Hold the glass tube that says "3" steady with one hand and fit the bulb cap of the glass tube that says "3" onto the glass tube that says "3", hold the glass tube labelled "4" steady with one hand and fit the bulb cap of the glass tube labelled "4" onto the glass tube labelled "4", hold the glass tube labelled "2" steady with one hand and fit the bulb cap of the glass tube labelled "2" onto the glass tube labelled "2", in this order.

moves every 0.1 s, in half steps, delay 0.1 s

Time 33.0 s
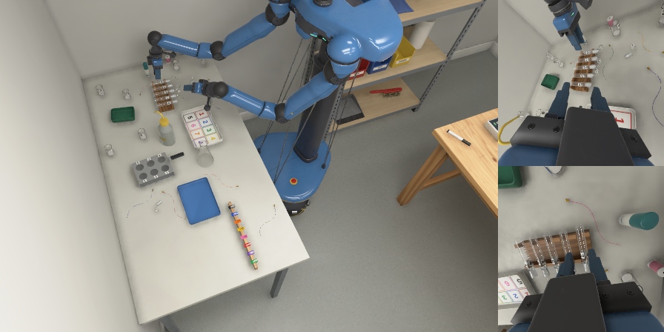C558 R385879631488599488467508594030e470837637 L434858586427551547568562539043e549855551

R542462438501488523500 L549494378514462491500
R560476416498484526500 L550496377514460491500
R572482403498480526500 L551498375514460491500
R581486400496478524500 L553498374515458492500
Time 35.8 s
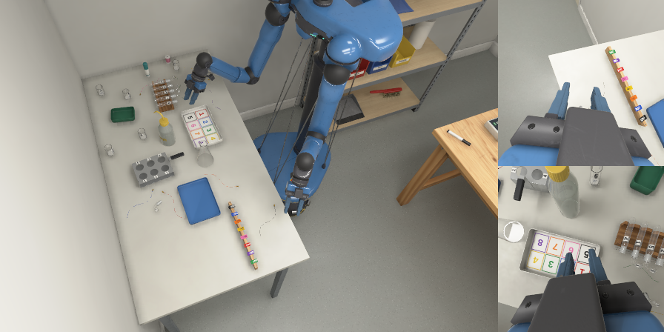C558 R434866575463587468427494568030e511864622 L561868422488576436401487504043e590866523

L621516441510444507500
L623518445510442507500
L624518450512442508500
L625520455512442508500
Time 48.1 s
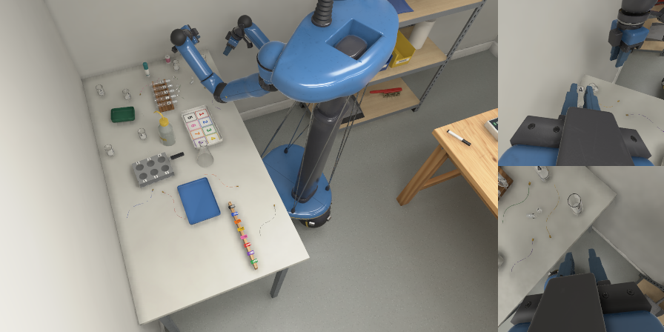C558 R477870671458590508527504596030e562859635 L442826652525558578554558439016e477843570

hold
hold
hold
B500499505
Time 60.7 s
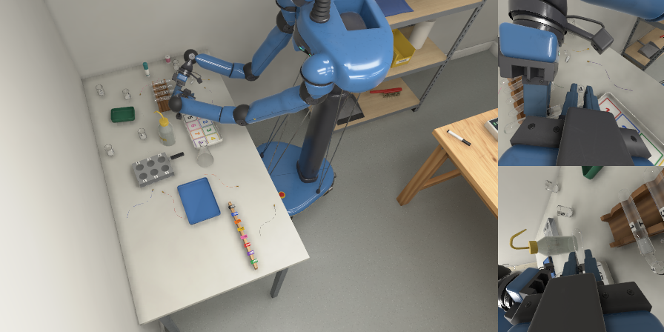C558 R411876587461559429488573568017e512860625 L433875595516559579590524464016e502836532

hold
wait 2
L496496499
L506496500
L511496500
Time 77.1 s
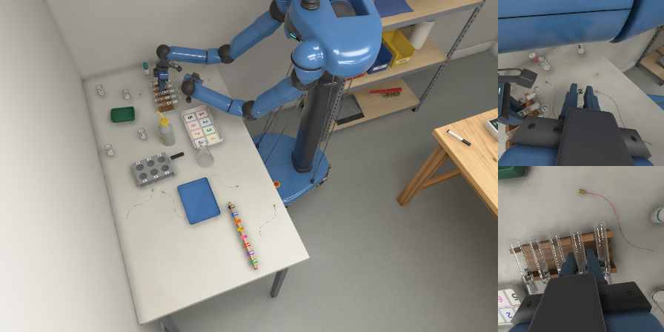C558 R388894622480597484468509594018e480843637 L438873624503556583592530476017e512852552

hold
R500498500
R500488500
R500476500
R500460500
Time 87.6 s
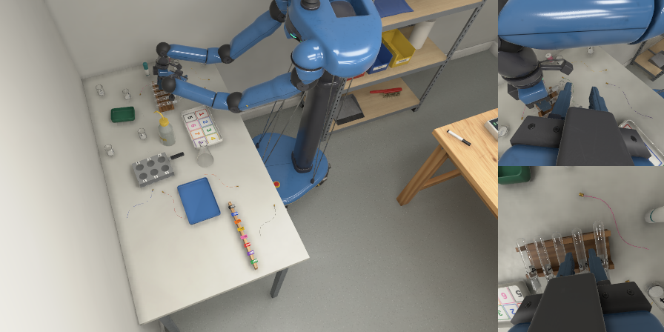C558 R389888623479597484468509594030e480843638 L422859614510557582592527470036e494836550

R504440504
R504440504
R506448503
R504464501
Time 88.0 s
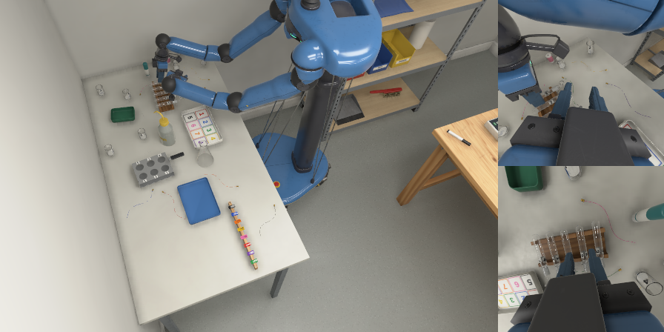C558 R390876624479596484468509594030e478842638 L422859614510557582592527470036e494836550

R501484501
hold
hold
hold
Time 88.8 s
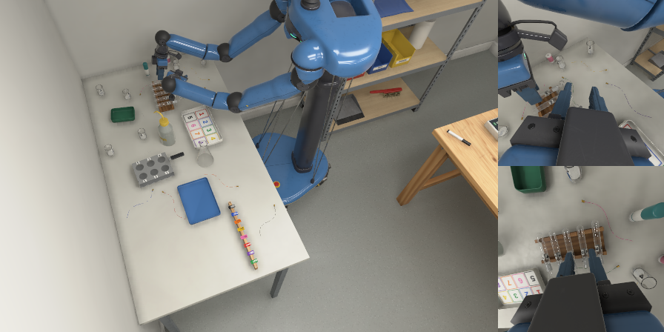C558 R390874624480597484468509594030e478841638 L422859614510557582592527470036e494836550

hold
hold
hold
hold
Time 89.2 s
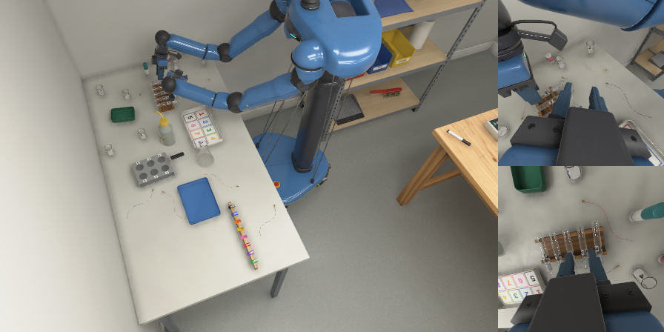C558 R390874624480597484468509594030e478841638 L422859614510557582592527470036e494836550

done
